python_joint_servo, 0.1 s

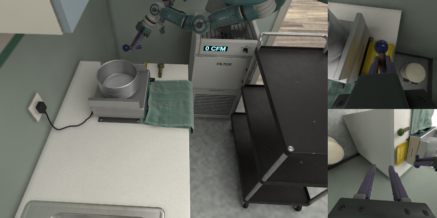R joints 50 57 -63 93 -87 47 -139, 416 -157 1055, 34 58 -74, 21 72 66, 33. L joints 54 -9 -29 46 -7 -72 46, 551 90 1049, 56 16 -81, 28 -96 0, 17. Torso joints 730. Camera 338 1072 1796, 4 -62 -79, -100 -5 0
right.servo_j([0.867, 0.988, -1.107, 1.623, -1.516, 0.821, -2.417])
right.gripper.move(0.033)
left.servo_j([0.938, -0.166, -0.499, 0.798, -0.126, -1.254, 0.797])
left.gripper.move(0.017)
torso.move(0.730)

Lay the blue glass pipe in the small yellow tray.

right.servo_j([0.876, 0.992, -1.111, 1.627, -1.513, 0.824, -2.412])
left.servo_j([0.940, -0.168, -0.490, 0.803, -0.131, -1.262, 0.790])
left.gripper.move(0.012)
torso.move(0.705)
